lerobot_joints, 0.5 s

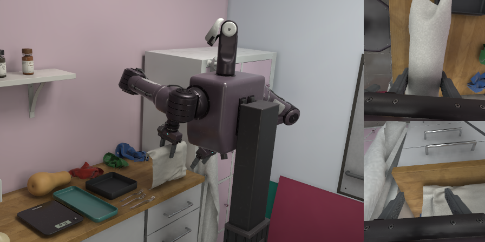R joints -36 63 -36 144 30 -62 40, 291 -203 984, 50 0 -87, 0 100 0, 80. L joints 98 -6 -109 93 -71 -4 99, 404 -93 1037, 18 0 -98, 98 0 18, 56. Torso joints 883. Base. Camera -764 1255 1708, 60 -75 -27, -77 -64 6
{"right_j1.pos": -35.7, "right_j2.pos": 62.7, "right_j3.pos": -35.5, "right_j4.pos": 143.9, "right_j5.pos": 30.4, "right_j6.pos": -61.9, "right_j7.pos": 39.9, "right_grip.pos": 72, "left_j1.pos": 97.6, "left_j2.pos": -5.5, "left_j3.pos": -109.5, "left_j4.pos": 93.2, "left_j5.pos": -70.8, "left_j6.pos": -3.7, "left_j7.pos": 98.6, "left_grip.pos": 50, "t1.pos": 882.6, "forward.pos": 0.0, "left.pos": 0.0, "turn_left.pos": 0.0}

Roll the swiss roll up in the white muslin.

{"right_j1.pos": -35.7, "right_j2.pos": 62.7, "right_j3.pos": -35.5, "right_j4.pos": 143.9, "right_j5.pos": 30.4, "right_j6.pos": -61.9, "right_j7.pos": 39.9, "right_grip.pos": 72, "left_j1.pos": 98.0, "left_j2.pos": -5.6, "left_j3.pos": -109.2, "left_j4.pos": 92.6, "left_j5.pos": -71.1, "left_j6.pos": -3.4, "left_j7.pos": 98.1, "left_grip.pos": 48, "t1.pos": 882.6, "forward.pos": 0.1, "left.pos": -0.2, "turn_left.pos": 0.0}
